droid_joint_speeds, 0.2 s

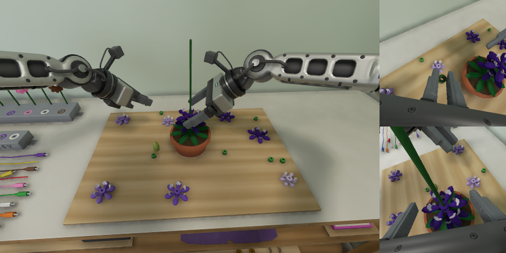R joints 92 49 -102 94 -57 39 -44, 524 -99 146, 23 71 -67, 95 -31 0, 94. L joints 104 25 -123 78 -46 22 -31, 604 24 148, 39 -63 -67, -85 -53 0, 15. Torso joints 341. Base. Head -11 42. Camera 122 -16 460, 73 -14 -67, -19 -98 0

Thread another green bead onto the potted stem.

[0.00, 0.39, 0.07, 0.17, 0.05, 0.16, -0.16, 0.14, 0.36, 0.01, -0.08, 0.21, 0.01, 0.07, 0.26, 0.89, 0.000, 0.000, 0.000, 0.00, 0.00, 0.00]
